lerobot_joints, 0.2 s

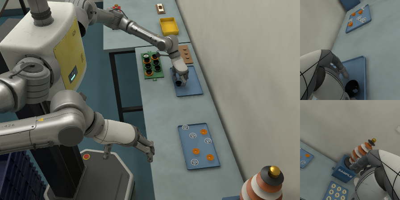R joints 78 123 -72 131 -82 47 -159, 419 -376 1241, 5 1 -100, 98 18 5, 104, tips 9 -10 133, 25 112 135, 7 113 135, -11 113 131. L joints 3 58 -23 104 74 -46 -32, 509 402 822, 3 -3 -100, -67 74 -4, 29, tips 15 -19 122, 16 -82 124, 7 -47 80, -11 -43 71. Torso joints 834. Base. Camera 577 -823 1920, -14 69 -71, 99 16 -3
{"right_j1.pos": 77.8, "right_j2.pos": 122.7, "right_j3.pos": -72.1, "right_j4.pos": 131.1, "right_j5.pos": -81.9, "right_j6.pos": 46.6, "right_j7.pos": -158.7, "right_grip.pos": 100, "right_thumb_x.pos": 8.8, "right_thumb_y.pos": -10.0, "right_thumb_z.pos": 133.1, "right_index_x.pos": 24.9, "right_index_y.pos": 112.3, "right_index_z.pos": 134.9, "right_middle_x.pos": 6.5, "right_middle_y.pos": 112.7, "right_middle_z.pos": 135.3, "right_ring_x.pos": -11.4, "right_ring_y.pos": 113.1, "right_ring_z.pos": 131.3, "left_j1.pos": 2.7, "left_j2.pos": 58.2, "left_j3.pos": -22.8, "left_j4.pos": 104.4, "left_j5.pos": 74.2, "left_j6.pos": -46.0, "left_j7.pos": -32.3, "left_grip.pos": 28, "left_thumb_x.pos": 14.6, "left_thumb_y.pos": -19.3, "left_thumb_z.pos": 122.1, "left_index_x.pos": 16.4, "left_index_y.pos": -82.0, "left_index_z.pos": 123.6, "left_middle_x.pos": 7.1, "left_middle_y.pos": -47.4, "left_middle_z.pos": 79.6, "left_ring_x.pos": -11.0, "left_ring_y.pos": -43.4, "left_ring_z.pos": 71.1, "t1.pos": 833.8, "forward.pos": 0.0, "left.pos": 0.0, "turn_left.pos": 0.0}

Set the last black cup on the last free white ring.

{"right_j1.pos": 77.8, "right_j2.pos": 122.8, "right_j3.pos": -72.1, "right_j4.pos": 131.1, "right_j5.pos": -81.9, "right_j6.pos": 46.6, "right_j7.pos": -158.7, "right_grip.pos": 100, "right_thumb_x.pos": 8.8, "right_thumb_y.pos": -9.9, "right_thumb_z.pos": 133.1, "right_index_x.pos": 24.9, "right_index_y.pos": 112.2, "right_index_z.pos": 134.9, "right_middle_x.pos": 6.5, "right_middle_y.pos": 112.7, "right_middle_z.pos": 135.4, "right_ring_x.pos": -11.4, "right_ring_y.pos": 113.1, "right_ring_z.pos": 131.4, "left_j1.pos": 2.6, "left_j2.pos": 57.8, "left_j3.pos": -23.1, "left_j4.pos": 103.8, "left_j5.pos": 74.0, "left_j6.pos": -45.6, "left_j7.pos": -32.8, "left_grip.pos": 28, "left_thumb_x.pos": 14.0, "left_thumb_y.pos": -18.5, "left_thumb_z.pos": 122.5, "left_index_x.pos": 16.5, "left_index_y.pos": -82.6, "left_index_z.pos": 123.6, "left_middle_x.pos": 7.1, "left_middle_y.pos": -47.4, "left_middle_z.pos": 79.7, "left_ring_x.pos": -11.0, "left_ring_y.pos": -43.4, "left_ring_z.pos": 70.8, "t1.pos": 833.8, "forward.pos": 0.0, "left.pos": 0.0, "turn_left.pos": 0.0}
